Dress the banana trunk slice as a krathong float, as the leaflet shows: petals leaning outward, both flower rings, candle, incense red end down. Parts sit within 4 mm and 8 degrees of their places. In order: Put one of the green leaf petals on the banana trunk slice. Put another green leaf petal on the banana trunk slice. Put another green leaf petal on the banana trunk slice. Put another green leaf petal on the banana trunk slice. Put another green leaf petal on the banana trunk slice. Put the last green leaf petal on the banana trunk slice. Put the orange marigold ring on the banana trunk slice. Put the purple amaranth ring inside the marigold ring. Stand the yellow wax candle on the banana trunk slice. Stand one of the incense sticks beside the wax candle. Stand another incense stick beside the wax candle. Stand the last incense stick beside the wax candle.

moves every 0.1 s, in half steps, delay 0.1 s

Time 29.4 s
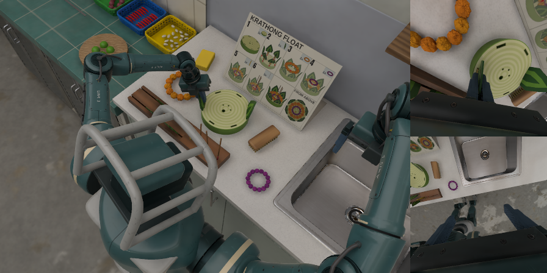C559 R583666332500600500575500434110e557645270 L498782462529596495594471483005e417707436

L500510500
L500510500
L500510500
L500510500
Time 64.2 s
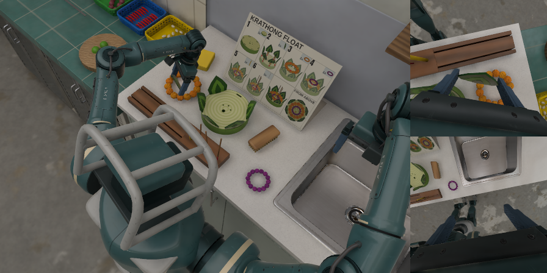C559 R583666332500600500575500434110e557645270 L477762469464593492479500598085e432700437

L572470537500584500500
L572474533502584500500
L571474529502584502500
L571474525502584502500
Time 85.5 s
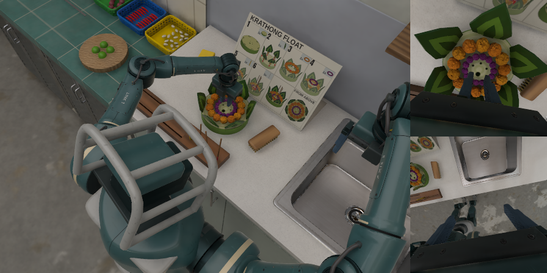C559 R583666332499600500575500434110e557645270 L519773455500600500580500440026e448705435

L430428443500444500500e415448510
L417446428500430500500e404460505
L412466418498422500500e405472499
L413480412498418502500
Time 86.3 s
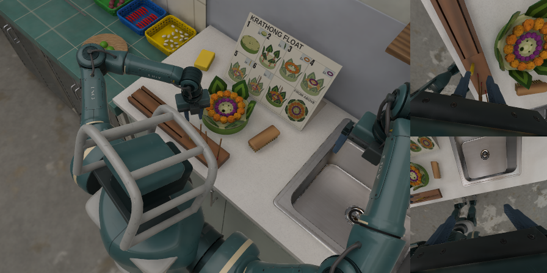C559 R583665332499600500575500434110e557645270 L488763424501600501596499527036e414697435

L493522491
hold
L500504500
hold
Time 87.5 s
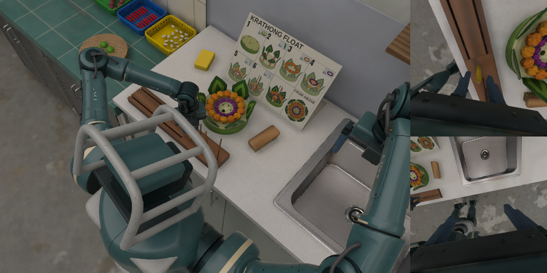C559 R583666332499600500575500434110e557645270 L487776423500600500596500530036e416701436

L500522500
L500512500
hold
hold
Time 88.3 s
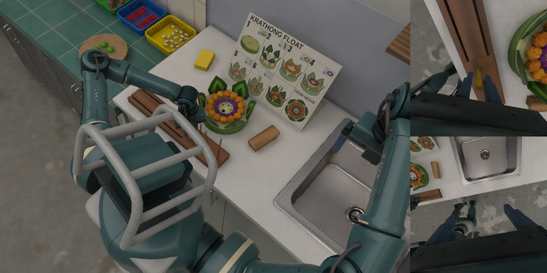C559 R583666332500600500575500434110e557645270 L487779423501600500596499530017e416703436

hold
hold
hold
hold
L500488500
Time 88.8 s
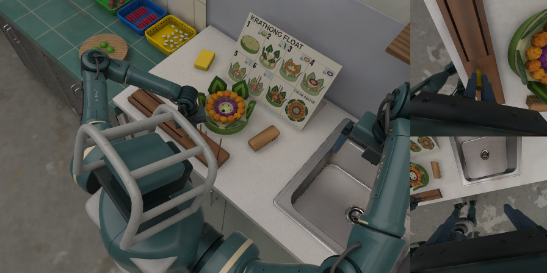C559 R583666332500600500575500434110e557645270 L487779423501600500596499530011e416703436

L500472500
L500452500
L498438502
L497432514
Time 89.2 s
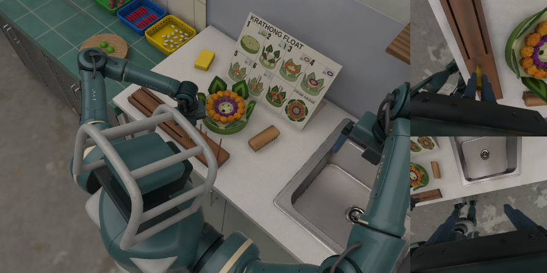C559 R583666332499600500575500434110e557645270 L487772423501600500596499530011e414701435

L499436530500498502500
L504438562500490502500e493474495
L515438587500484500500
L539440593500478500500
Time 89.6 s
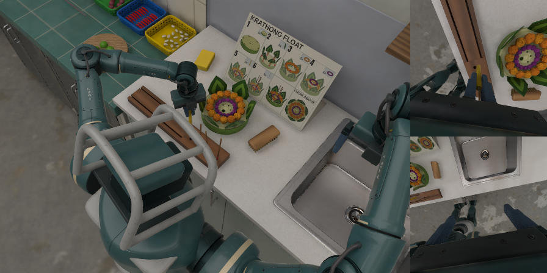C559 R583666332500600500575500434110e557645270 L488755435501600500593499536011e413695434

L566444584500474500500
L591456569500472502500
L606478556502474500500e612480499
L596528541502482500500e606506498
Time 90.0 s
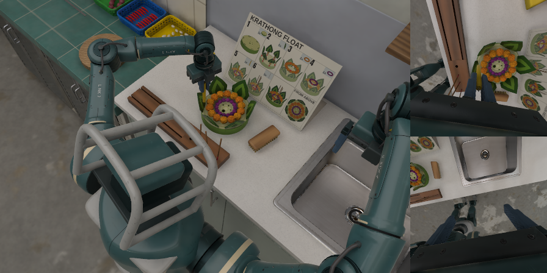C559 R583666332500600500575500434110e557645270 L506746451500600499584501554011e433690435

L575572531502490500500e584532498
L546592520
L521586508
L506562501
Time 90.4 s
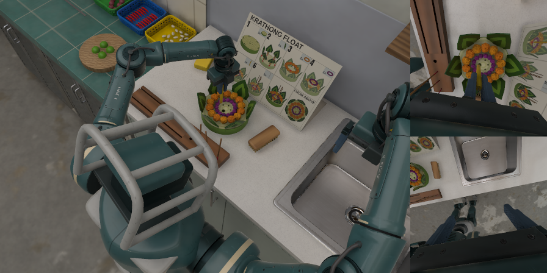C559 R583666332500600500575500434110e557645270 L517762456500600499582501557011e446698435

L502536500
L500516498
hold
L500500500
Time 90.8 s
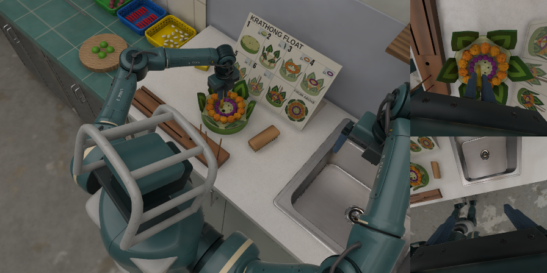C559 R583666332500600500575500434110e557645270 L517767456500600500582500557011e446700435

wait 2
L504502498
L505504493
L507506493
L507506493
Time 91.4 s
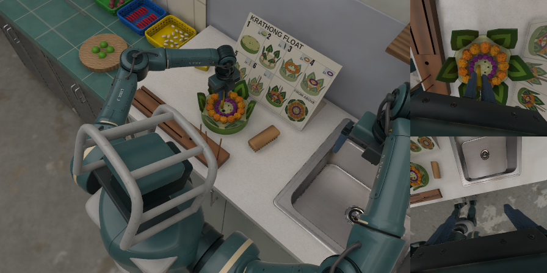C559 R583666332499600500575500434110e557645270 L517768455500600500582500557011e446700435

L506508495
L504508496
L502510498
L502510498
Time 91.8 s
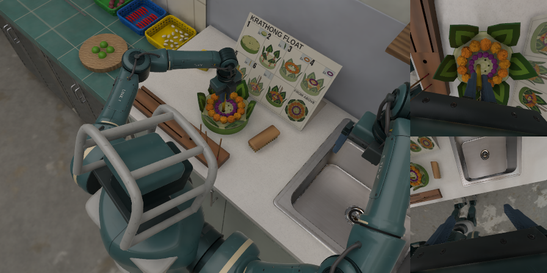C559 R583666332499600500575500434110e557645270 L519769454500600500582500557011e448701435

L500512500
L500512500
L500512500
L500510500
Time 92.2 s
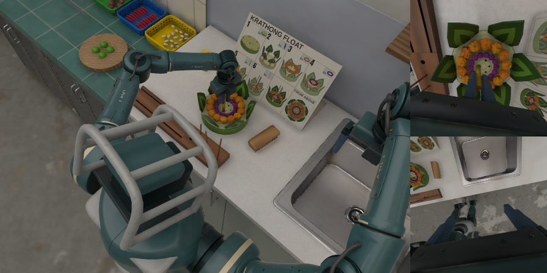C559 R583666332500600500575500434110e557645270 L519772454500600500582500557011e448703435

L500510500
L500510500
L500512500
L500512500
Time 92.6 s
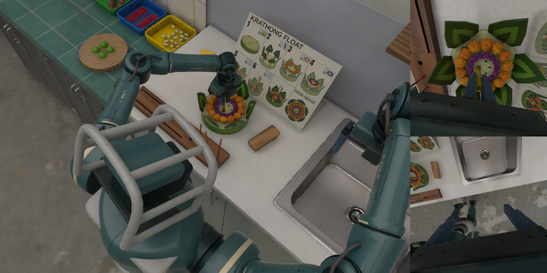C559 R583666332500600500575500434110e557645270 L519774454500600500582500557011e448704435

L500512500
L500510500
L500510500
L500510500
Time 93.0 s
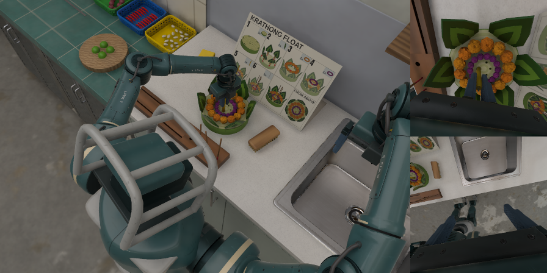C559 R583666332499600500575500434110e557645270 L519777454500600500582500557011e449705435

hold
L500500500
hold
hold
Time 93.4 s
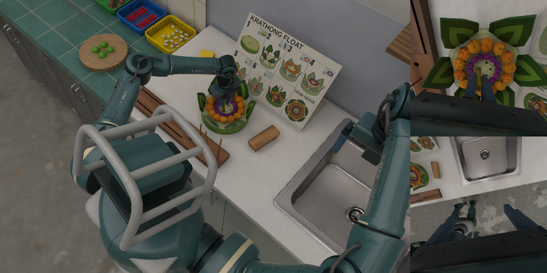C559 R583666332500600500575500434110e557645270 L519777454500600500582500557011e449705435

hold
hold
hold
L500500500500500500513
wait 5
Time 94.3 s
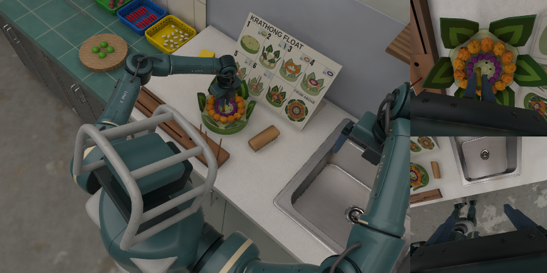C559 R583666332500600500575500434110e557645270 L519777454500600500582500557015e449705435

hold
hold
L500492500
L500476500
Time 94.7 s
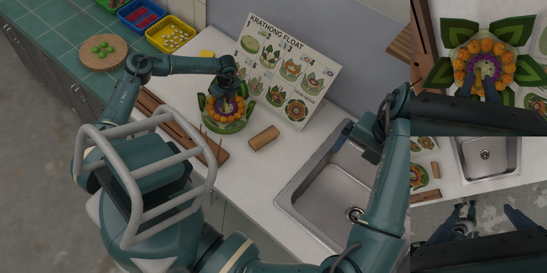C559 R583666332500600500575500434110e557645270 L519777454500600500582500557024e448705435

L500454500
L500432500
L493418487502504502504
L478416456504514504500
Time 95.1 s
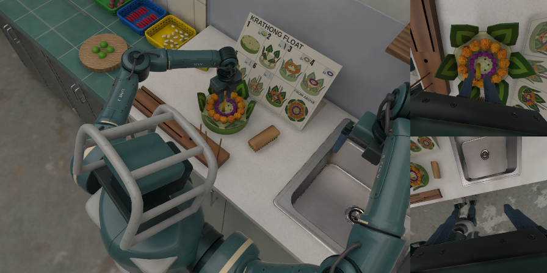C559 R583666332499600500575500434110e557645270 L518763453500600501583500556025e446698435

L465426427509530507500
L453444406513546511500
L446458395517554512500e465454493
L445462393519554512500
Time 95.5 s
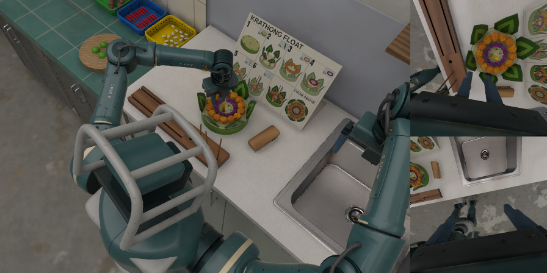C559 R583666332499600500575500434110e557645270 L509750434495599512596501529028e437688434

L446470397515546509500
L449486407509530505500
L459502430504514504500
L477516466
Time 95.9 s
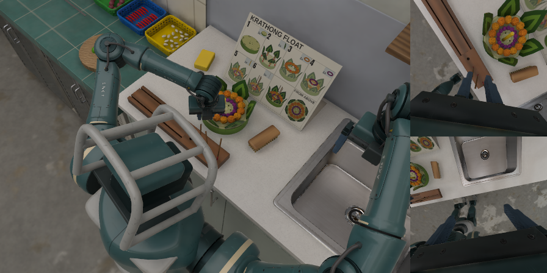C559 R583666332499600500575500434110e557645270 L498746414495597522600504505028e433683433

L493520491
L498514498
L500504500
hold
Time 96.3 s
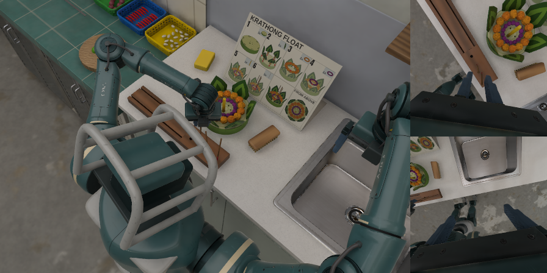C559 R583666332499600500575500434110e557645270 L497748413495597522600504505028e433684433

hold
L500512502
L498524504
L497536506e500510502
L497544508500502500500
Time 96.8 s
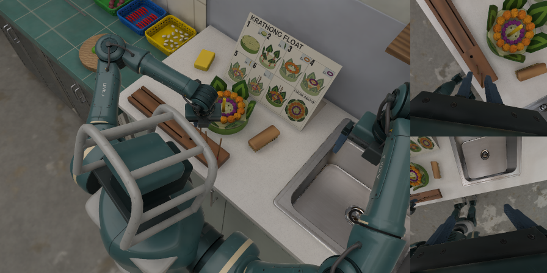C559 R583666332499600500575500434110e557645270 L497752414495598522600504505028e434686434

L497542508
L497536508
L499526506
L500516504
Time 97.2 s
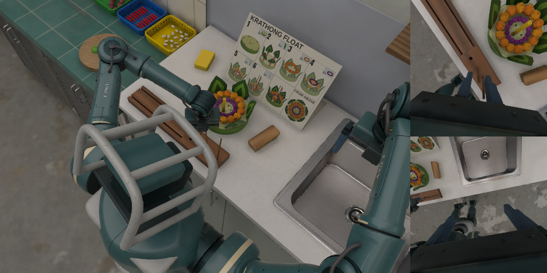C559 R583666332499600500575500434110e557645270 L497761416495597522600505504028e434690435

hold
L500502500
L500500500500500500472
hold
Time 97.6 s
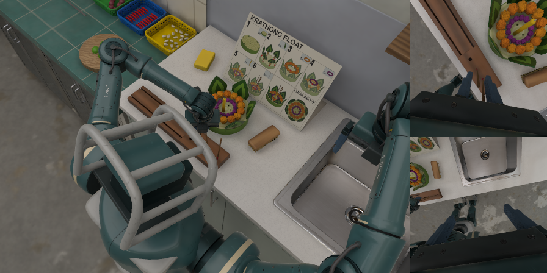C559 R583666332500600500575500434110e557645270 L497762416495597522600504504028e434690435

hold
hold
hold
hold
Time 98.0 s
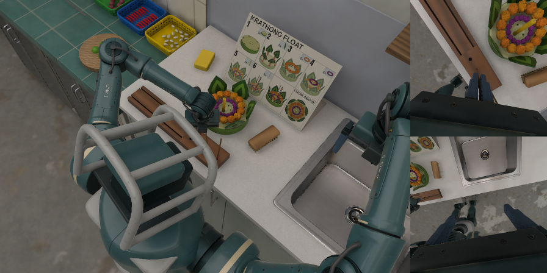C559 R583666332499600500575500434110e557645270 L497762416495597522600505504004e434690435

hold
hold
L500488500
L502474500
L502458500
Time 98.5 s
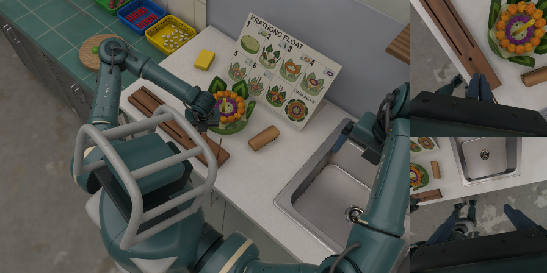C559 R583666332499600500575500434110e557645270 L497759416495597522600504504004e433689435

L502444500
L500436504
L495436515
L484446544500498500500e459480494
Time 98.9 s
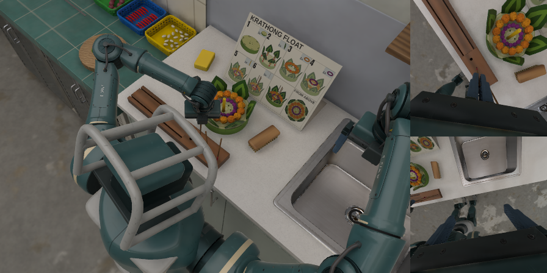C559 R583666332499600500575500434110e557645270 L497746417495597522600504504004e430684433

L471458577500496500500
L467466598500488498500
L474468609500480496500
L499470611500474496500
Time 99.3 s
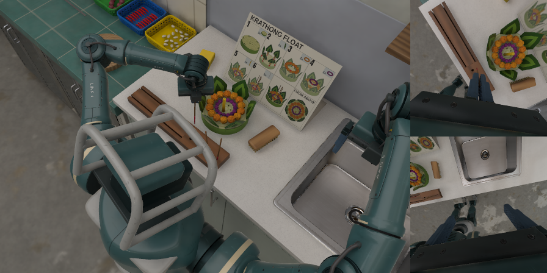C559 R583666332500600500575500434110e557645270 L490738437495598520599502513004e419685433

L526472604502472498500
L564482582502474498500e572486501
L594496561502478496500
L603524542502486498500
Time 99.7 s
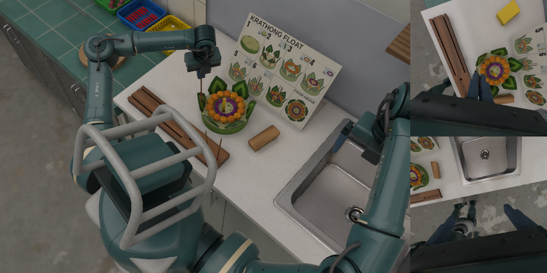C559 R583666332500600500575500434110e557645270 L502734456493598518595501532004e432684433

L595550531502494498500
L566566520
L535568509
L514552501
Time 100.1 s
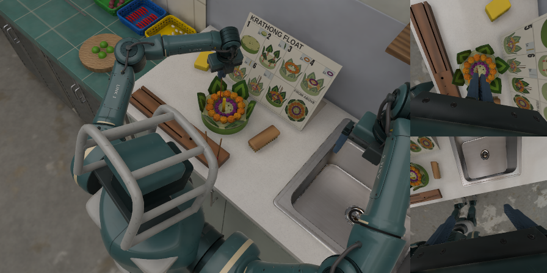C559 R583666332500600500575500434110e557645270 L516746461493598519594500535004e447690433

L506530497
L502512498
hold
L500502500
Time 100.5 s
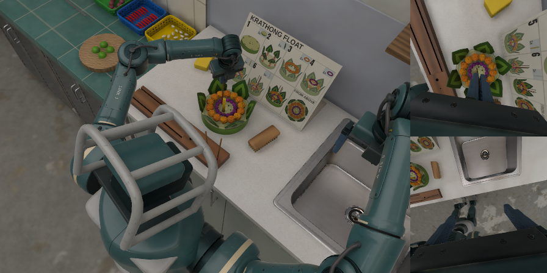C559 R583666332500600500575500434110e557645270 L517750461494598519594500534004e448691433

hold
hold
L502502502
L505504506
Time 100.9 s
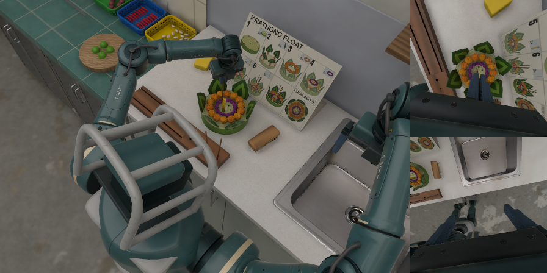C559 R583666332500600500575500434110e557645270 L517750461494598519594500534004e448691433

L507506505
L507508505
L504508504
L502510502
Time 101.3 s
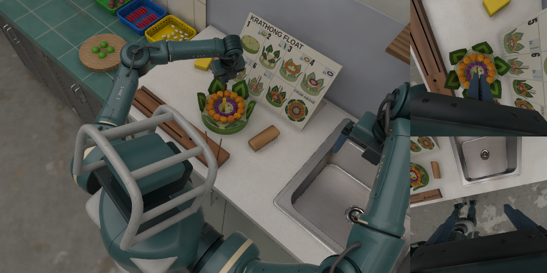C559 R583666332499600500575500434110e557645270 L518752462494598519594500534004e449693433

L500510502
L500512500
L500512500
L500510500
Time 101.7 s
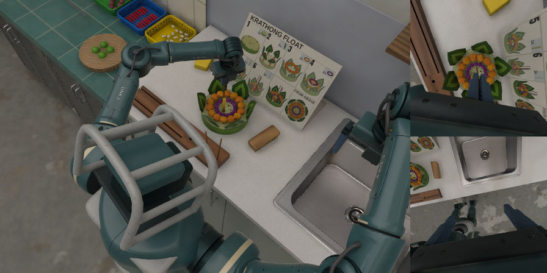C559 R583666332500600500575500434110e557645270 L518754462493598519594500534004e450694433

L500510500
L500510500
L500510500
L500510500
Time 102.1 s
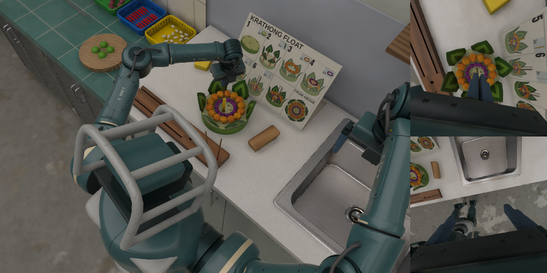C559 R583666332500600500575500434110e557645270 L518756462494598519594500534004e450695433

L500512500
L500512500
L500510500
L500510500
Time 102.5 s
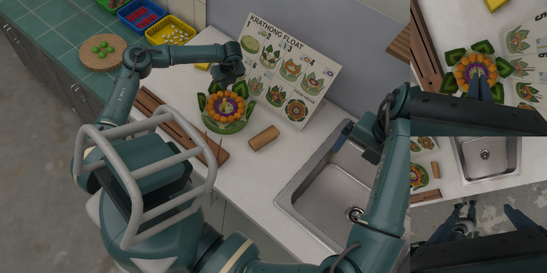C559 R583666332499600500575500434110e557645270 L518759462493598519594500534004e450696434

L500510500
L500510500
hold
L500500500
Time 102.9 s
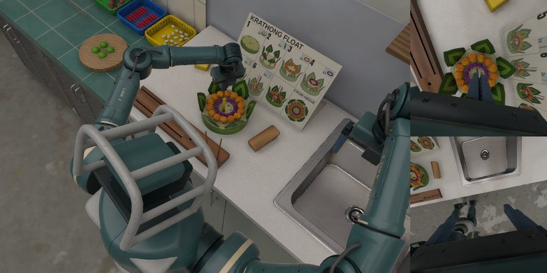C559 R583666332500600500575500434110e557645270 L518760462494598519594499534004e450696434

hold
hold
hold
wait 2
L500500500500500500511
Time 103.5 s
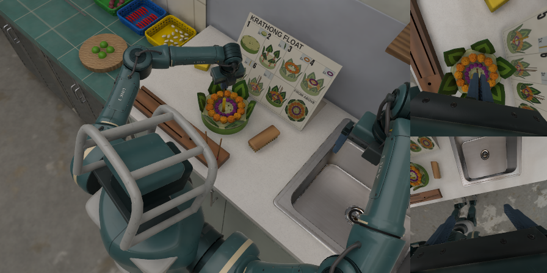C559 R583666332499600500575500434110e557645270 L518760462493598519594500534004e450696434

hold
hold
hold
L500492498
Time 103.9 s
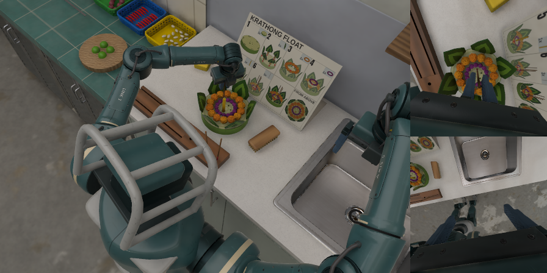C559 R583666332499600500575500434110e557645270 L518760462493598519594500534015e450696434

L502480496
L503460492
L505438487
L502426476498508500513
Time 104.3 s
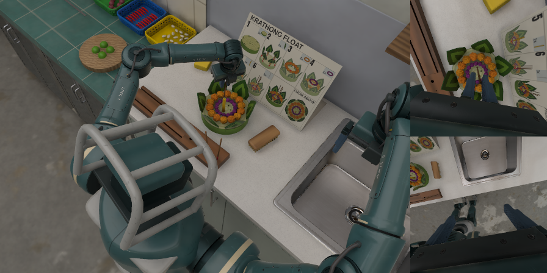C559 R583666332499600500575500434110e557645270 L519751461494598519594499534015e449693433

L494426456496524498500
L479450434494542499500
L465488413490558499500
L458516402488570499500
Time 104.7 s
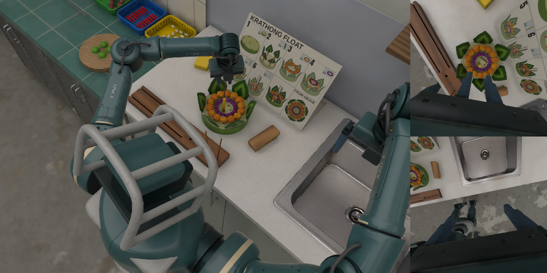C559 R583666332499600500575500434110e557645270 L515741447500599516600499505028e440688434

L458524400486574499500e440510508
L459524393486574501500
L461516389486572503500
L465512393488562505500
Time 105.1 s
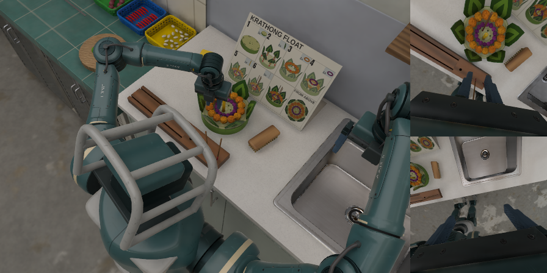C559 R583666332499600500575500434110e557645270 L506745424506600505588497452028e430690435

L469510407492546505500
L477510430494528503500
L488512457496514502500
L494510480
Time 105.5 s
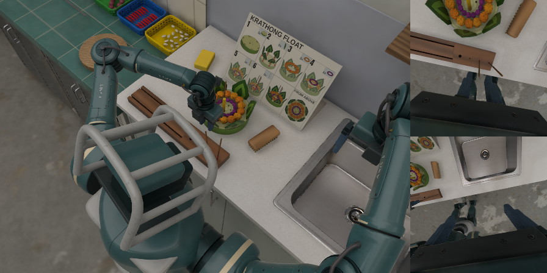C559 R583666332499600500575500434110e557645270 L501747408504600500573497432028e429691435

L497506494498500500500
L500502498e498492498
Le500492498
hold
